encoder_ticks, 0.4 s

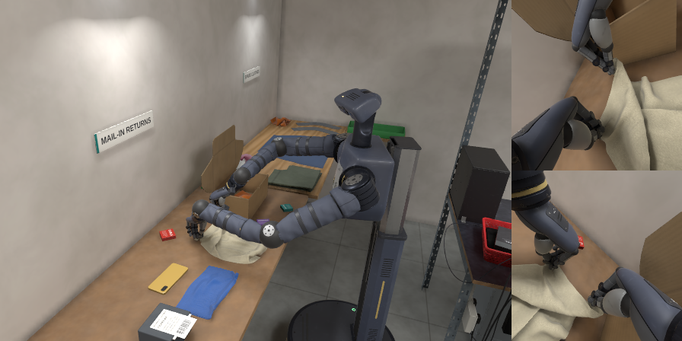R joints 77 24 -92 89 41 -73 79, 624 -60 872, 2 0 -100, 100 -8 2, 0, tips 14 49 124, 23 49 125, 2 49 126, -12 46 122, -28 49 110. L joints 59 14 -51 53 72 -62 -41, 674 60 826, 1 -2 -100, -46 89 -2, 0, tips 13 -46 123, 21 -50 126, 2 -47 125, -12 -47 122, -28 -49 109. Torso joints 675. Base. Camera 305 1367 1742, 10 -91 -41, -99 -12 3
2929,2317,1003,3060,2514,1220,2948,0,14,49,124,23,49,125,2,49,126,-12,46,122,-28,49,110,2718,2208,1466,2648,2869,1339,1584,0,13,-46,123,21,-50,126,2,-47,125,-12,-47,122,-28,-49,109,675,0,0,2048

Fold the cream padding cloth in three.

2950,2316,995,3078,2530,1206,2959,0,19,78,109,18,31,117,5,38,120,-12,46,122,-28,50,110,2727,2232,1471,2693,2871,1311,1611,0,19,-73,109,19,-32,117,5,-40,120,-12,-47,122,-28,-50,109,674,0,0,2048
